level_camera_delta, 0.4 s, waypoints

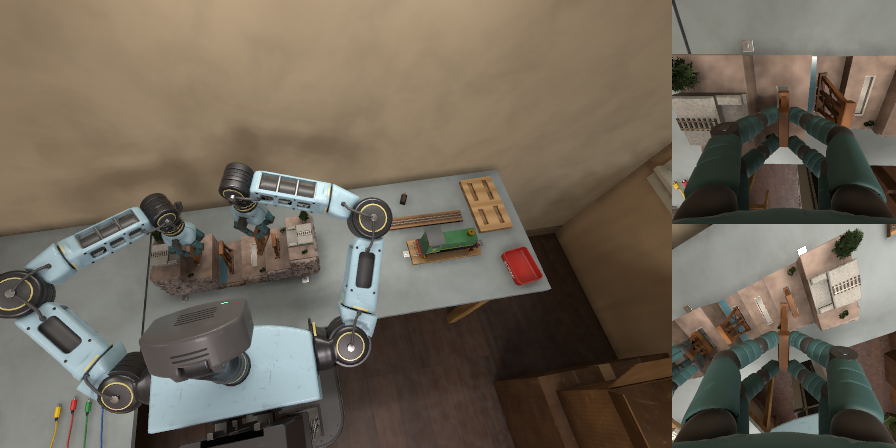R -214 848 417, 0 100 -1, 97 0 -22, 6, tips 19 -11 130, 19 11 130, -19 10 130, -19 -12 130. L -430 949 401, -2 100 -1, 99 2 15, 6, tips 19 10 131, 19 -12 131, -19 -11 131, -19 11 131. Base. Camera 1986, 0 89 45, 100 0 0

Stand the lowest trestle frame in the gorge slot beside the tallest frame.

R500501500500500500494t500514493i500478488m500477488r500523488 L499505500500500499494t500485493i500525487m500524487r500476487
